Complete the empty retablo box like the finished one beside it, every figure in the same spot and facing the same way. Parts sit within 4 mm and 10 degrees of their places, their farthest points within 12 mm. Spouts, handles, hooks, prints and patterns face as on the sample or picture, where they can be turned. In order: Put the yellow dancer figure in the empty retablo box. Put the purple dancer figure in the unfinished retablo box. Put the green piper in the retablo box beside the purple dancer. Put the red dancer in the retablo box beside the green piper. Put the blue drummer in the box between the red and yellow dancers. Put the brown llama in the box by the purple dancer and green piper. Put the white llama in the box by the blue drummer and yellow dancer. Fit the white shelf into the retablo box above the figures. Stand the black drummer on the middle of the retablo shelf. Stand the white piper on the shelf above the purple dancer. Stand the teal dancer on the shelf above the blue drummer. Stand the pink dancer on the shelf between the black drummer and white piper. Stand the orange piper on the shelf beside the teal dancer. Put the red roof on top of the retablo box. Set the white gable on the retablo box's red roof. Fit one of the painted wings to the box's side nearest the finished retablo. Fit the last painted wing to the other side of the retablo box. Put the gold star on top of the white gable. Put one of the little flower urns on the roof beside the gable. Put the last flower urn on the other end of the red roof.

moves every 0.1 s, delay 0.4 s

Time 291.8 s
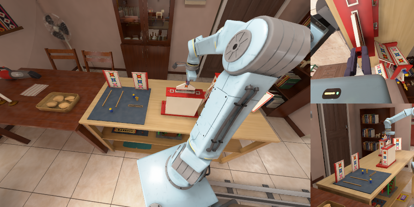C549 R550601381500600499509501600012e554522305 E481549

hold
R500502500
R500505500
R500507500
R500508500
R500507500
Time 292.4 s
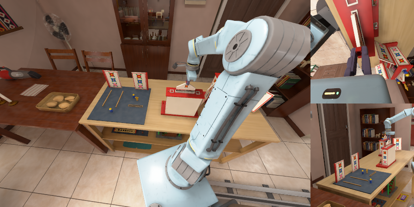C549 R550601381500600499509501600012e554522305 E481549

R500506500
R500504500
hold
hold
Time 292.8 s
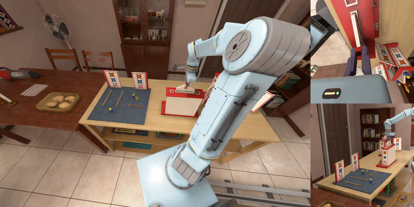C549 R550604381500600499509501600012e554522305 E481549

R500504500
R500507500
R500508500
R500509500
hold
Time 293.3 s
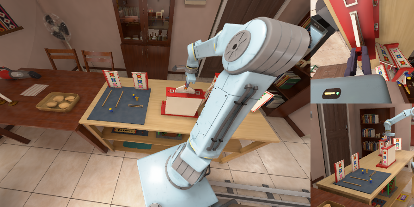C549 R550605381500600499509501600012e554522306 E481549

hold
R500503500500500500510
R500501500500500500507
R500496501
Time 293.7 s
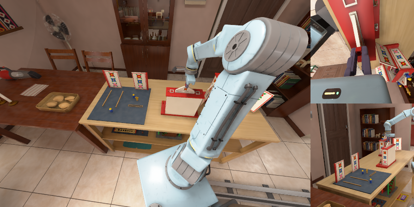C549 R550607381500600499509501600012e555523307 E481549

R501489501
R501482501
R500478501
R500481501
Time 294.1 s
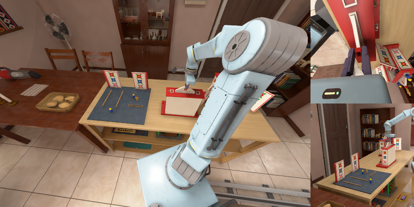C549 R550607381500600499509501600019e555523307 E481549

R500488500
R500494500
hold
hold
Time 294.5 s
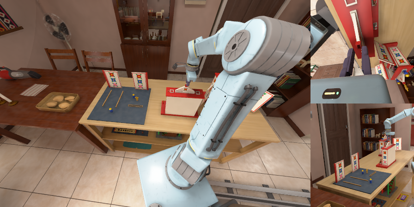C549 R550600381500600499509501600019e553522305 E481549

hold
R500500501
R499500504500501502500
R498500509500502503500
R497500514501503504500
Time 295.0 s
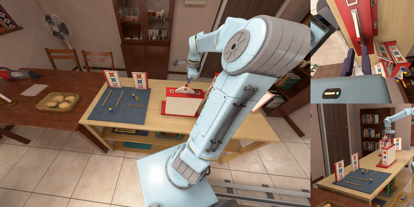C549 R550597381500600499509501600019e552521304 E481549

R496500519501504505500
R496500523501505507500e505507518
R494501527501506508500e503509521
R492501531501506508500e503511525
